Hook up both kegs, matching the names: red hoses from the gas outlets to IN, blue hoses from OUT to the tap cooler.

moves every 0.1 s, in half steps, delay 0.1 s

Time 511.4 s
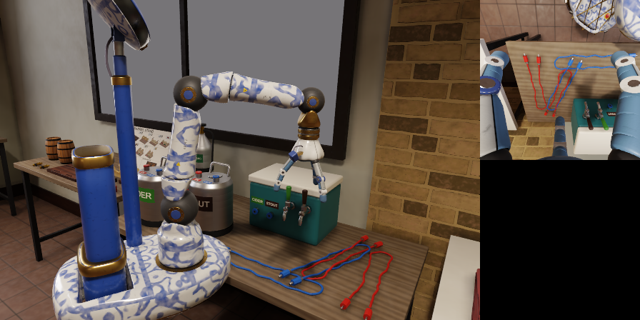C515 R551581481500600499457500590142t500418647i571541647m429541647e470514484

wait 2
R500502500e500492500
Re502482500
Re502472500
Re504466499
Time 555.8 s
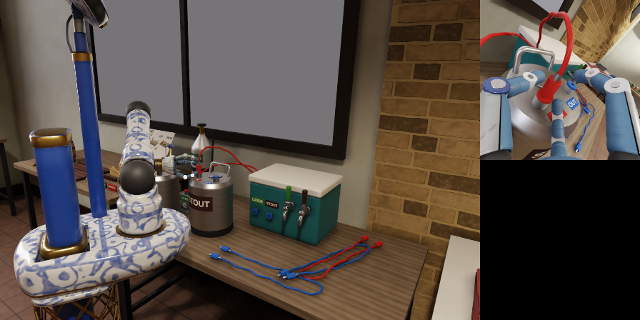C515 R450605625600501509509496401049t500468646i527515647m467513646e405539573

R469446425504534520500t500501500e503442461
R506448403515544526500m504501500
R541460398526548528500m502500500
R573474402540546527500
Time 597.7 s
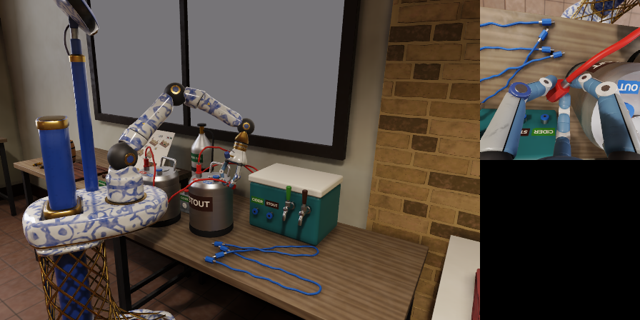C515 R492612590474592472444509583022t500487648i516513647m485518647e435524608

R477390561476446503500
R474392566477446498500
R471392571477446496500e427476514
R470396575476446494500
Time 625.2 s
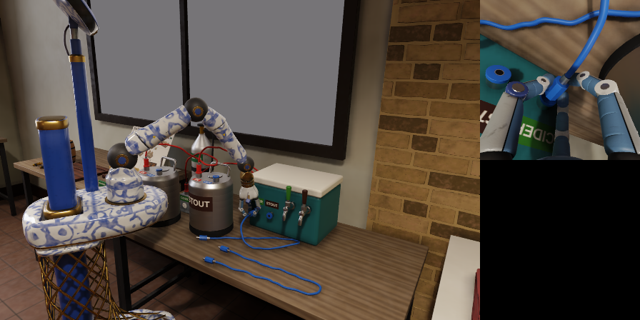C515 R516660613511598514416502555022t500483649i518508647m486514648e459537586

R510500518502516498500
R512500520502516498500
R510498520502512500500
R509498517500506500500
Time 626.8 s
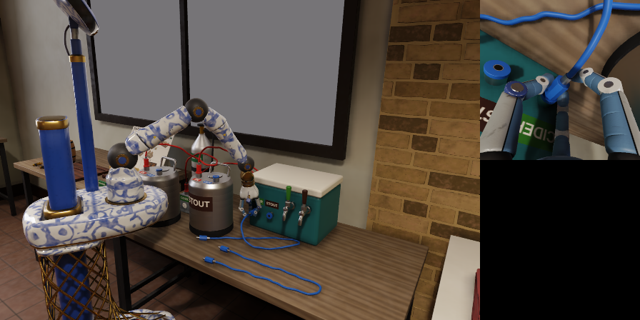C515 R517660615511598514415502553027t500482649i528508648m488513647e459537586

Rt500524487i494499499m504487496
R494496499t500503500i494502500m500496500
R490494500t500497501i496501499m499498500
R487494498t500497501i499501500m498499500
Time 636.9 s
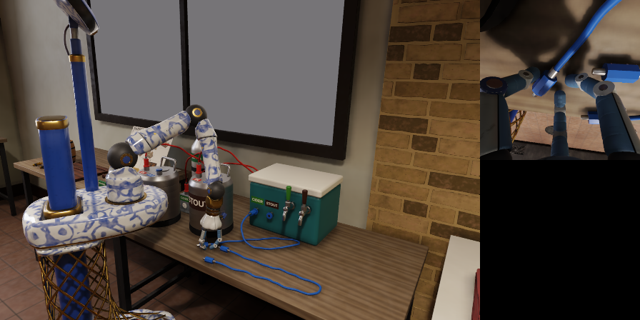C515 R469680572485599496546504411033t500460647i515508647m485509646e456546604

hold
R498502500497498493500
R496502499496498489500
R498500498496498491500
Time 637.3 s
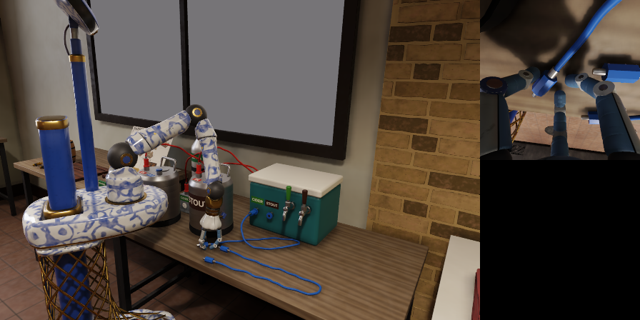C515 R468680572486599496546502411033t500460647i515508647m485509646e455545604

hold
R500500500500500500500
hold
hold
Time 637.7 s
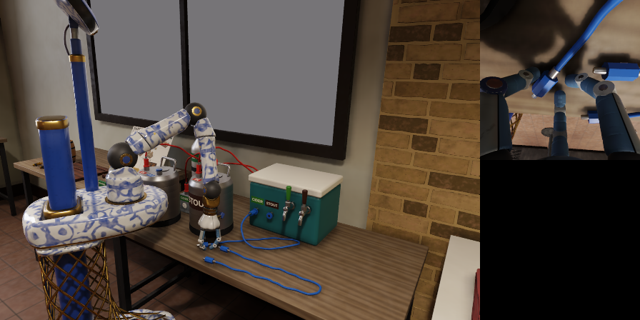C515 R468680572490599494547499412033t500460647i515508647m485509646e455543603

hold
Rt500510500
Rt500521502
Rt500521502
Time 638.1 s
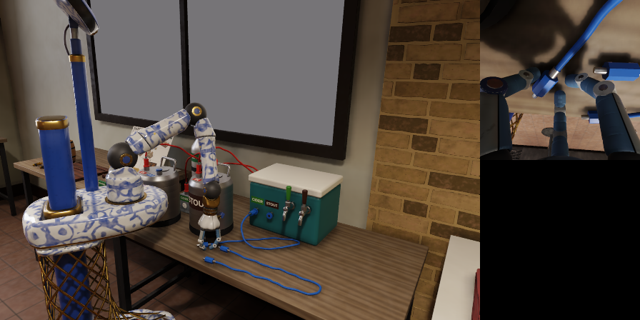C515 R468680572490599494547499412032t500462647i515508647m485509646e455543603

Rt500522499
Rt500525496
Rt500527493i501499500m501496499
Rt500531488i501495499m501490498
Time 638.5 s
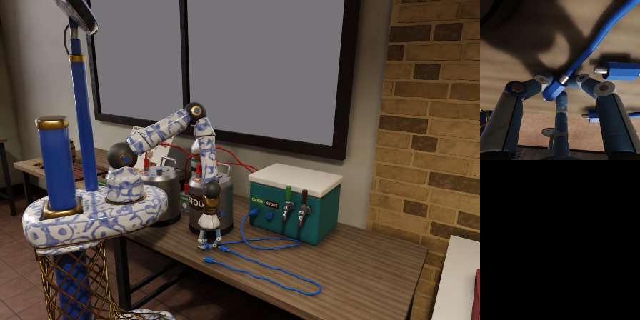C515 R468680573490599495547500412023t500481651i515511647m484513647e455543603

Rt500537479i501490498m502483497
Rt500538473i501483496m503475494
Rt500535475i502476495m506472492
Rt500532476i499475494m510470489
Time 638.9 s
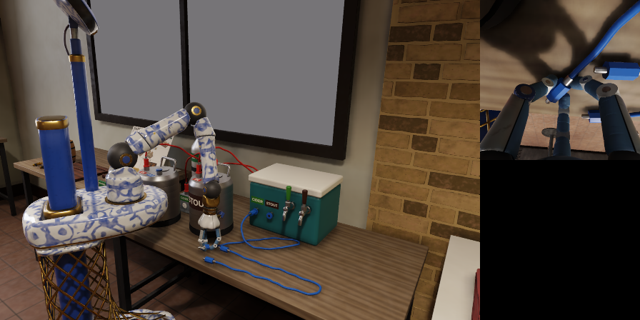C515 R468680572490599495547500412023t500488650i515517647m484518648e455543603

hold
hold
R502474502502496500500
R502442502508492498500
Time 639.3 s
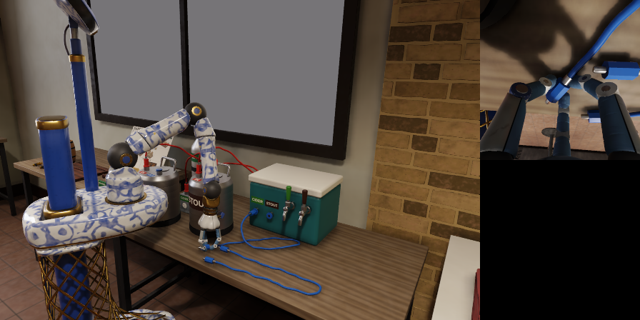C515 R468680572490599494547500412022t500486649i515514647m485516648e455543603

R500414502519478494500e465418456
R502402500531462492500
R502412500537452491500
R502428500541448490500
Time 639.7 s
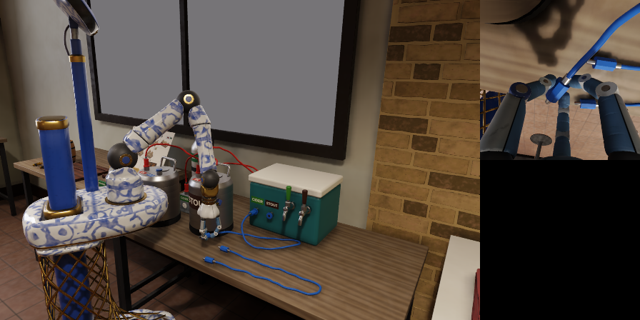C515 R469664573494600506560509421022t500486649i516513647m486516648e449528594

R500442502543448492500
R498446500544448494500
R492442500542448496500
R485434499540446498500
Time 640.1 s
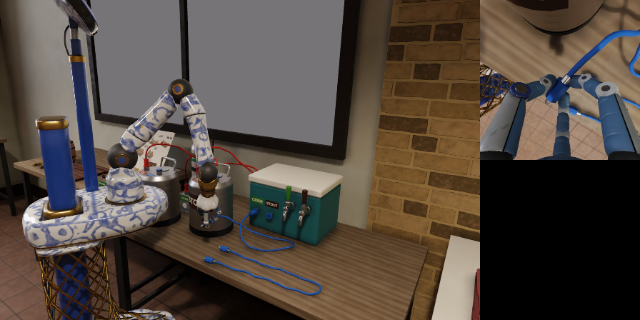C515 R468651574493594533585523453022t500486649i516513647m485516648e446518576

R473422499538444505500
R463410497535444514500
R452402495530446521500e486486491
R444396493525450524500e480484500
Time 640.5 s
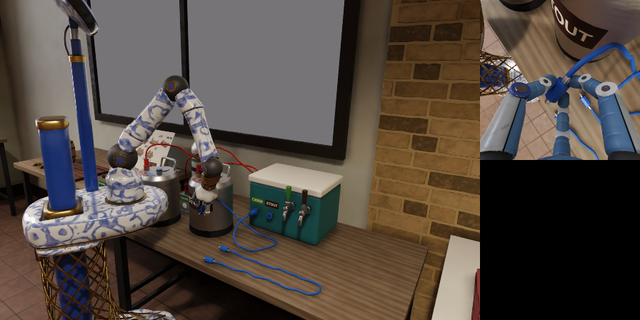C515 R463634574474582551595532497022t500485649i515513647m485515648e443515568

R440398495519454527500
R435400500518456527500
R431402513519460527500
R428408530525462526500
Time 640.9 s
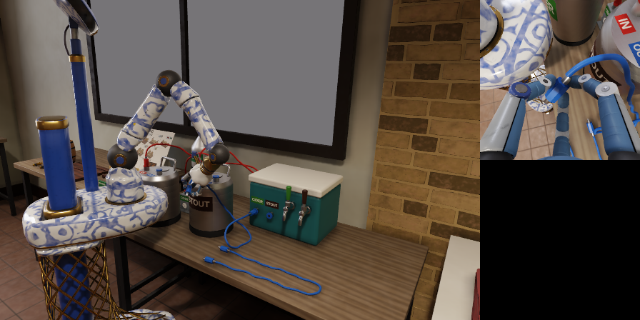C515 R449612573444567548583545534021t500485649i515513647m485515648e436510568

R428420551533466524500
R430434571540470519500
R436450588547478513500
R438466602553486510500
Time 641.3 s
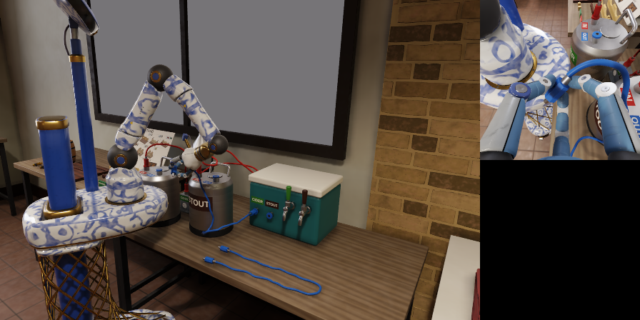C515 R434594582424547545564545562021t500485650i515513647m485515648e428506569

R446482610556492507500
R451494615556498507500
R452504617554502506500
R451512615552502506500
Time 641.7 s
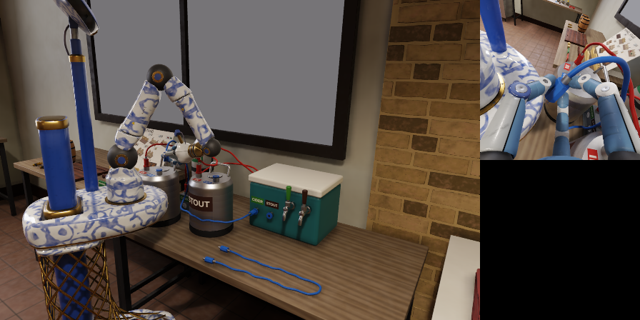C515 R422589605418524552556520580021t500485650i515513647m485515648e429506573

R454526607548502505500e553544553
R459540592539504503500
R466546564525504501500
R475544538513502502500
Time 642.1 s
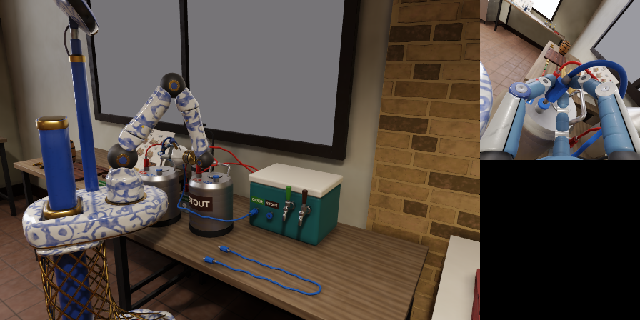C515 R413593626417502556556494582021t500485650i515513647m485515648e439515583

R485530519504502499500
hold
R498502500
hold
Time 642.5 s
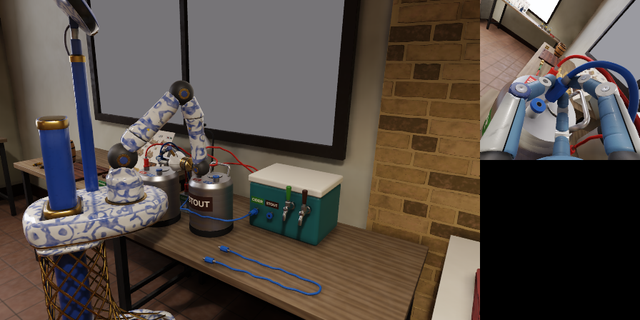C515 R409599632418498557557490581021t500485650i515513647m485515648e444521587

hold
hold
R494506503502500498500
R489510506501500496500
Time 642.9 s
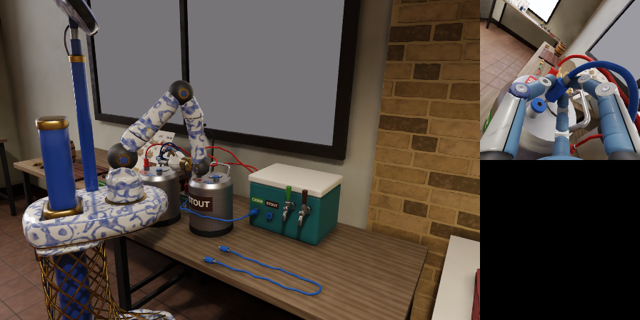C515 R409599632418499558557490581021t500485650i515513647m485515648e444520587

R485512507501500494500
R485514505501500494500
R491514504
R498514502
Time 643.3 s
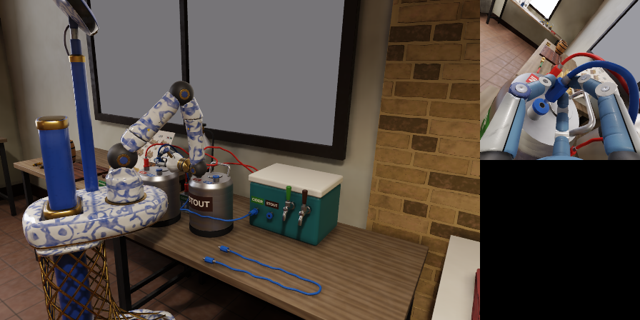C515 R406602633418501558557487581021t500485650i515513647m485515648e445521588

R500510500
R500508498500500498500
R500508500
R500508500
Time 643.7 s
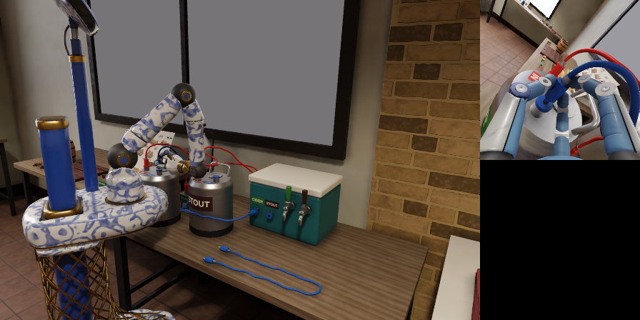C515 R406604633418502558557487581021t500485650i515513647m485515648e446523589

R500510500
R500512500498498500500
R500514500494498503500
R500514500489500506500
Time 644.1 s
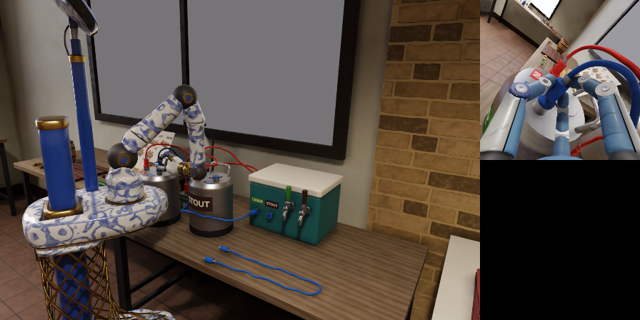C515 R406606633418501557556488582021t500485650i515513647m485515648e448525590

R500516500487500507500
R500518500485500507500
R500520500485500509500
R500518500487500509500
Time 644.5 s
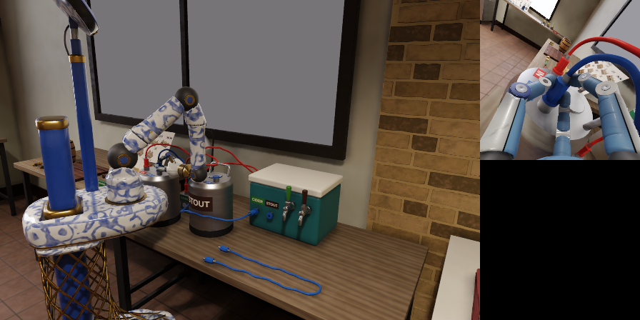C515 R406608633418501557557499582021t500485649i518511647m488516647e449527591

R500516500491500504500
Rt500509496i494497499
Rt500515493i489496498
Rt500522489i484495496
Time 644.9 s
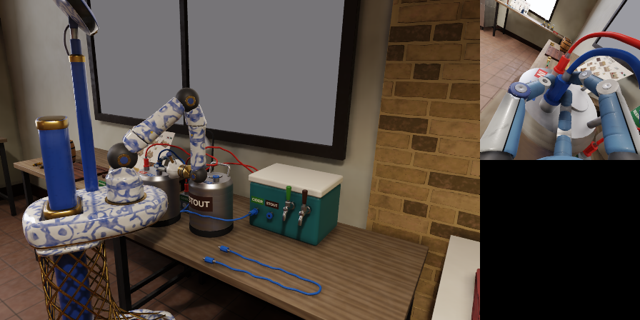C515 R406609633418501557557504582022t500484650i521510648m492516646e450528592

R499508496500500498500t500529484i479493493
R499496496511500492500t500535479
R502484498522500486500t500539473
R502486498516500489500
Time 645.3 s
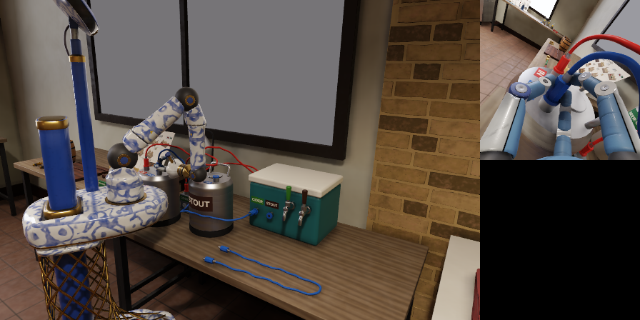C515 R406609633418502557557497582021t500486649i517513649m489517647e449527592

R502490498
hold
R502494500500498502500
hold
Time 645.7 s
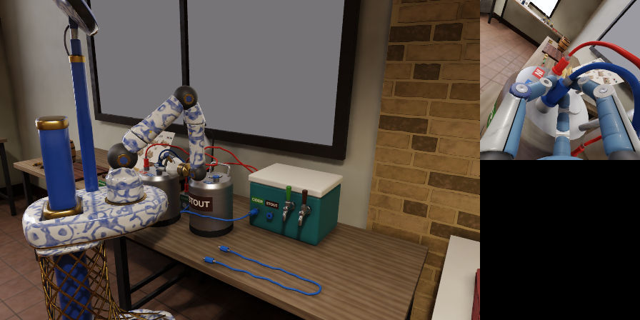C515 R406608633418503558557490581021t500487649i513515648m485517648e448526590

Rt500504498i491491495m509479492
R504494501t500501500i497497499m504494499
R506494501t500501500i501501500m500501500
R506494501t500502499i502502500m500503500
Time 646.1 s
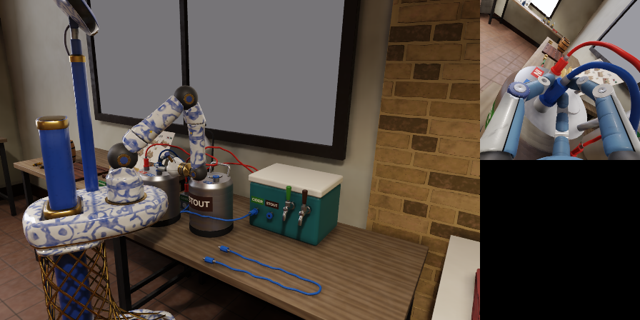C515 R407607634418502557557490582022t500483650i512514648m484515648e448526590

R509494502t500502498i503502500m499502499
R511492504t500501498i504502500m497502500
R516490499t500498498i505502500m495502500
R528488486t500493496i509501499m491501499
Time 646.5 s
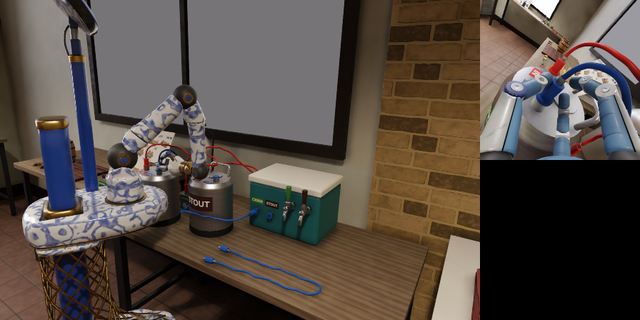C515 R408606634418502557556490582030t500479650i515516648m483518648e448525590

R545484471496504503500t500488495i512501499m488501499
R561484445482516514500t500490497i509500499m491499499e504490467
R571486425468530527500t500496500i504499500m496498500
R570490419460538534500t500501501m501497500
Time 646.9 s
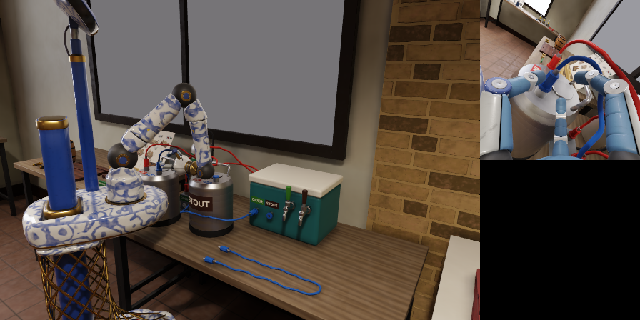C515 R419603626422502563563501578049t500468646i526517647m471518647e448523585

R564494422456542537500i500499500m503498500
R561500427456544537500
R559508427456544535500
R561520425457544533500
